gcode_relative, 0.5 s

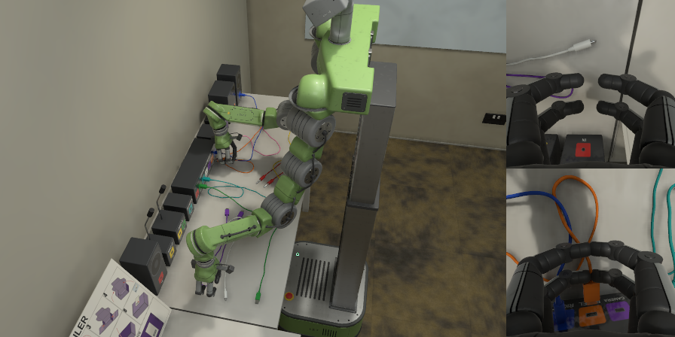R 462 -109 891, -24 14 -96, 1 99 15, 0, tips 18 -5 131, 18 5 131, -18 7 130, -18 -8 129. L 350 527 924, 0 0 -100, 0 100 0, 14, tips 19 15 130, 18 -15 130, -18 -16 130, -18 15 130. Base. Camera -31 1261 2249, 20 -69 -70, -97 -24 -4

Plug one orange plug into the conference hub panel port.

T1 G91 G1 X18.2 Y-0.9 Z-3.9 A-0.1 B-0.5 C0.0 S0.0
T2 G91 G1 X0.0 Y0.0 Z0.0 A0.0 B0.0 C0.0 S14.3
